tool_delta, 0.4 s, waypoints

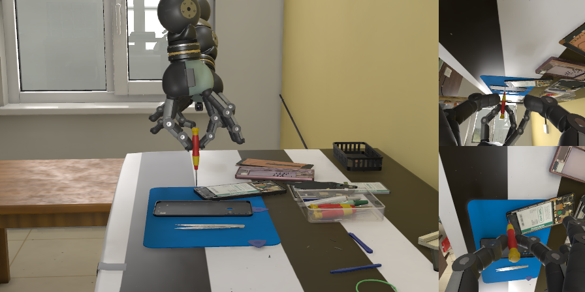R -43 253 1146, 12 99 -10, 98 -11 17, 6, tips 0 -12 144, 23 78 145, 0 11 146, -23 78 145. L -33 263 1324, 4 71 -71, 100 0 5, 29, tips 0 24 129, 23 -102 129, 0 -23 131, -23 -103 129. Base. Camera 1051, 0 22 97, 100 0 0

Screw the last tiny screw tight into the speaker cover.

R502498502510491586494t500519491i500501500m500471484r500500500 L500500500500501500501t500500500i500501501m500500500r500500500 B500500499
